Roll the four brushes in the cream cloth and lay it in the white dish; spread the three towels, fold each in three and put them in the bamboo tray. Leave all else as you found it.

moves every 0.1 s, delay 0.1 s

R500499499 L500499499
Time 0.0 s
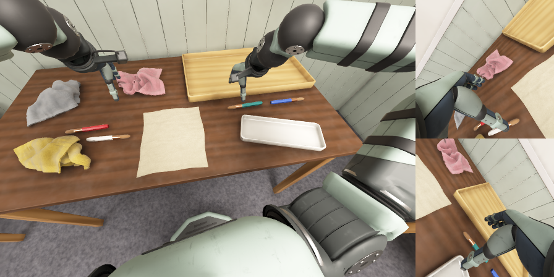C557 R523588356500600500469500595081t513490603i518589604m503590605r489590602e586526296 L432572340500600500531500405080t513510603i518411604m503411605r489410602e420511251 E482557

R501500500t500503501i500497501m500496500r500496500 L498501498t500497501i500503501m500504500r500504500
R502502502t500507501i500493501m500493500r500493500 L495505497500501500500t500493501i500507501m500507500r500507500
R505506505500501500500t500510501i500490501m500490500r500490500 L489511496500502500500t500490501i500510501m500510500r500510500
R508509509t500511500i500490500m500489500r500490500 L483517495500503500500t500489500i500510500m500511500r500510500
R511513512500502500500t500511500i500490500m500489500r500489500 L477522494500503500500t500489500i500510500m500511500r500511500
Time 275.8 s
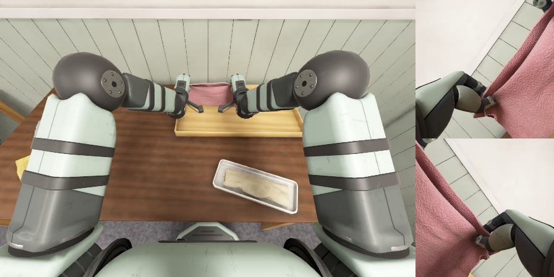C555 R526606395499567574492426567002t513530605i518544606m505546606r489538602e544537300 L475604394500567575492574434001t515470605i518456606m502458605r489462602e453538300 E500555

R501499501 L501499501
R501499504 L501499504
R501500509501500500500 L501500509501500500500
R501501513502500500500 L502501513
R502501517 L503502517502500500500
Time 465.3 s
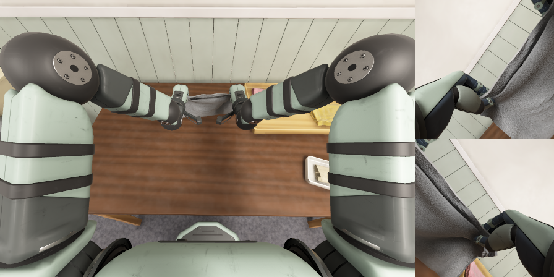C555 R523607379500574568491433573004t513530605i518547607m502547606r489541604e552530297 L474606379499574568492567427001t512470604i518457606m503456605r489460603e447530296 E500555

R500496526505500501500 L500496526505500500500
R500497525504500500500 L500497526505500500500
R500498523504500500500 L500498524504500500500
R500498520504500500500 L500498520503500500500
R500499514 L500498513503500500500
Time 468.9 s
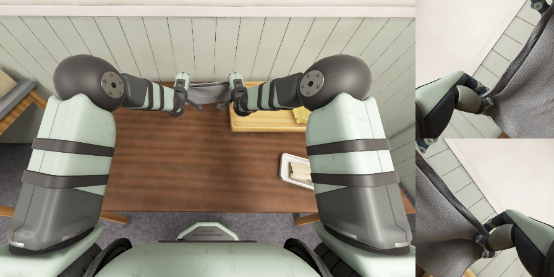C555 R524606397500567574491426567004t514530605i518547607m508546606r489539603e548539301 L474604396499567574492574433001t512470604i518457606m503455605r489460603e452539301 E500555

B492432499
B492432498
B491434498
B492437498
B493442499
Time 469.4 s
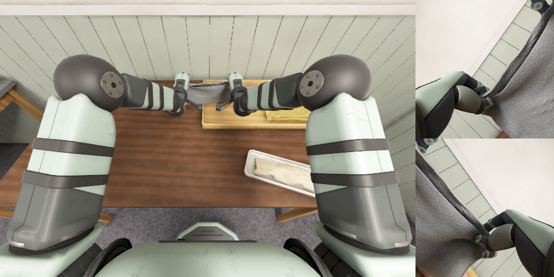C555 R523606397499567574491426567004t514530605i518547607m508546606r489539603e547539301 L474604396499567574492574433001t512470604i518457606m503455605r489460603e452539301 E500555

B494448499
B494455499
B495463499
B497472500
B498481500
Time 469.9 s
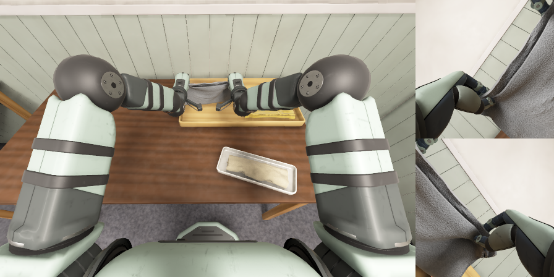C555 R523606397499567574491426567004t514530605i518547607m508546606r489539603e546539302 L473604396499567574492574433001t512470604i518457606m503455605r489460603e451539301 E500555

hold
hold
hold
hold
hold
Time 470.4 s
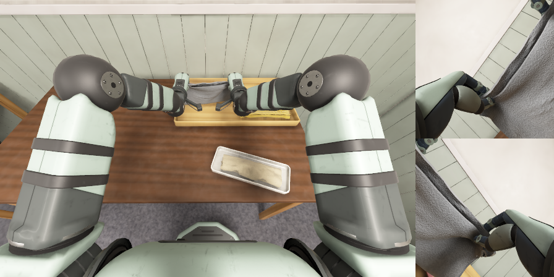C555 R523606397499567574491426567004t514530605i518547607m508546606r489539603e548539302 L474605396499567574492574433001t512470604i518457606m503455605r489460603e452539301 E500555

hold
hold
hold
hold
hold
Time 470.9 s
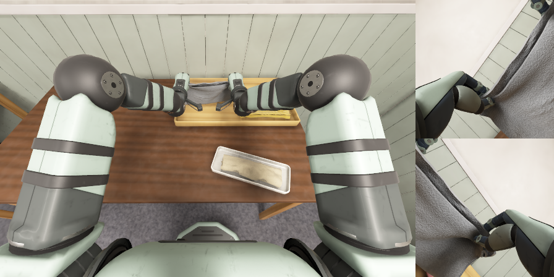C555 R523606397499567574491426567004t514530605i518547607m508546606r489539603e547539302 L474604396499567574492574433001t512470604i518457606m503455605r489460603e452539301 E500555

hold
hold
hold
hold
R500499501 L500499501
R499500504501500500500 L499500504501500500500
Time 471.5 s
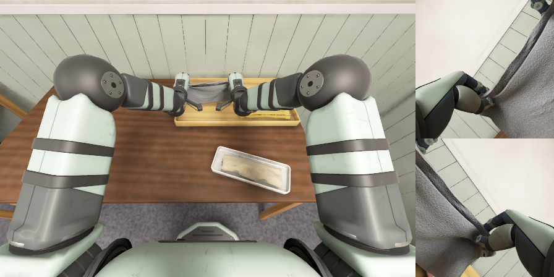C555 R523606397499567574491426567004t514530605i518547607m508546606r489539603e547539302 L474604396499567574492574433001t512470604i518457606m503455605r489460603e452539301 E500555

R498501509502500500500 L499502508502500500500
R498502513502500500500 L498503513502500500500
R498504517503500500500 L498505516503500500500
R498506518504500500500 L497507517503501500500
R498508517504500500500 L498509516504501500500
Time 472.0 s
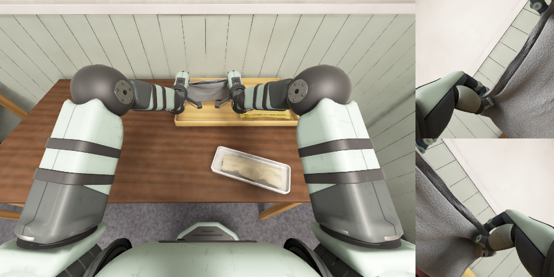C555 R522608404499564576491424564003t514530605i518547607m508546606r489539603e546544304 L473607403499564577492576436001t512470604i518457606m503455605r489460603e453544303 E500555

R498508516504500500500 L499510516504500500500
R499511516504500500500 L500512515504500500500
R500514515504500500500 L500514514504500500500
R501517513504500500500 L500517512504500500500
R500518510504500500500 L500518509503500500500m501511494
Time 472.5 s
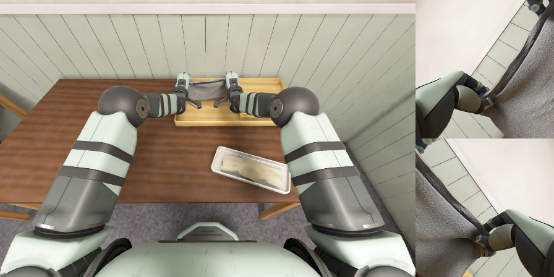C555 R522614413500559580491420559003t514531605i518547607m508546606r489539603e543558308 L473613412500559581492580441001t512470604i518456606m503455605r489460603e455557307 E500555

R500519506502500500500 L500518505
R501519502499500500500 L500519502499500500500
R501518498497500500500 L500518497497500500500
R500517494495500500500 L500516493495500500500
R500516489493500500500 L500515488493500500500
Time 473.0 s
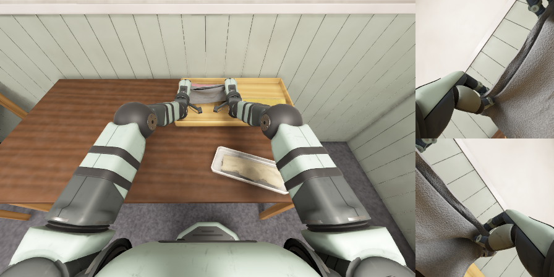C555 R522624416499560580491420560003t514531605i518547607m508546606r489539603e542570309 L473624414500560580492579440001t512470604i518457606m506455605r489460603e455569308 E500555

R500515485492500500500 L499514485492500500500
R500513484492500500500 L500513484492500500500t505465481
R500513485492500500500 L500513485491500500500
R501512486492500500500t503536480 L500512486492500500500
R500512485492500500500m496488494 L499513486492500500500
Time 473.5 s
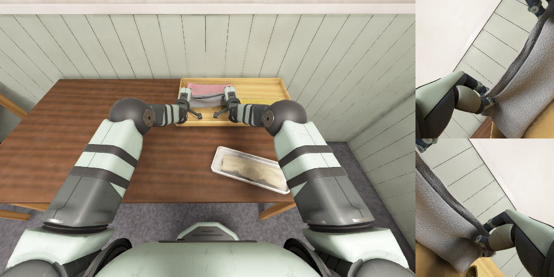C555 R522633409499571570490430571004t514530605i518546606m508546606r489539603e542567309 L473632407500572570492570429001t512470604i518457606m506455605r489460603e455565308 E500555

R500511485492500500500 L499512486492500500500
R500511486491500500500 L500510487492500500500
R500509488491500500500 L500509488492500500500
R500508489492500500500 L500508489491500500500
R500507490492500500500i498476488 L500506490491500500500
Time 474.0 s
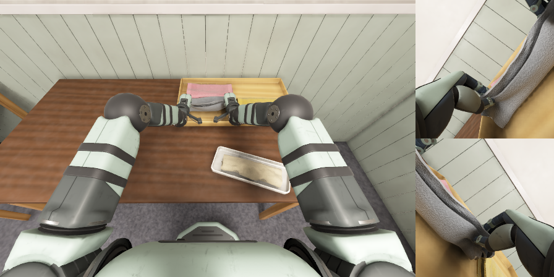C555 R522639402499581559490442581003t513530605i518546606m501545605r490537602e544563309 L473638401500581559492558419001t512470605i518457606m506456605r489460603e454562308 E500555

R500507490492500500500 L500506490492500500500
R500505491492500500500m503489494 L499506491492500500500
R500506492492500500500 L500506492492500500500
R500506493492500500500t504537480 L500505493492500500500
R500505493492500500500 L500505493492500500500
